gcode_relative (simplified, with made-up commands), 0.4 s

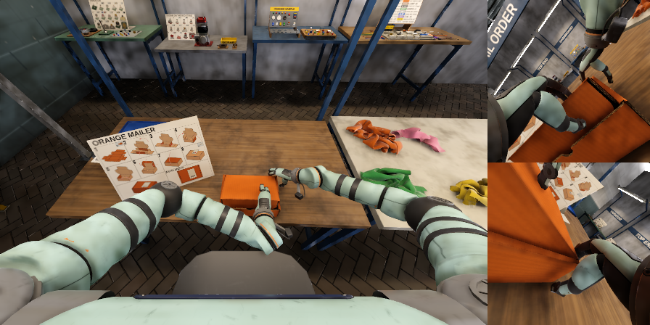R 479 -148 852, 15 19 -97, 61 75 24, 52, tips 13 7 104, 18 72 106, 3 72 105. L 362 -77 913, 47 0 -88, -88 3 -47, 50, tips 13 -9 104, 18 -71 105, 3 -71 105. Base. Head 0 50. Camera 80 -2 1497, 62 0 -79, 0 -100 0

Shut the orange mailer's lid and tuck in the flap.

T1 G91 G1 X0.0 Y0.0 Z0.0 A0.0 B0.0 C0.0 S52.3
T2 G91 G1 X-4.7 Y0.6 Z7.6 A0.0 B0.0 C0.0 S53.9
T2 M100 (thumb) -1.1 10.3 2.0
T2 M100 (index) 1.0 -10.4 0.0
T2 M100 (middle) 1.0 -9.4 0.6
